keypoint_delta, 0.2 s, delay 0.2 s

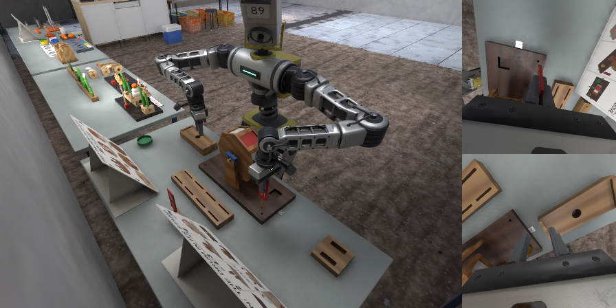R -157 648 971, 0 100 0, -36 0 93, 40. L 103 636 591, 0 100 0, -77 0 -64, 3. Base. Camera 800, -1 63 78, 100 1 0

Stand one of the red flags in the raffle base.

R500500500 L503520500504500503497500497 B500500500
